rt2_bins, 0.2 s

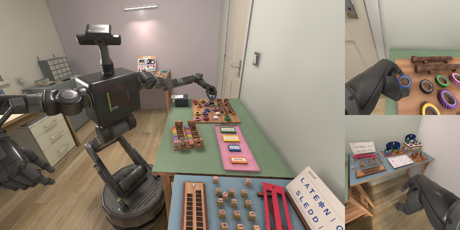R 378 -412 225, 12 45 -88, 97 -26 0, 21, tips 15 21 125, 15 71 125, 6 43 75, -10 40 66, -21 39 60. L 265 768 39, 46 -47 -75, -72 -70 0, 23, tips 15 -20 124, 15 -72 125, 6 -44 67, -10 -40 60, -21 -40 54. Base. Camera 847 -412 547, -59 66 -46, 76 64 -6

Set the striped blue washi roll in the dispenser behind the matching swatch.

0 128 128 128 128 128 128 200 128 128 128 128 128 128 128 128 128 128 128 128 128 128 128 130 118 150 134 134 128 233 128 128 128 128 128 128 128 128 127 128 128 127 128 128 127 128 128 128
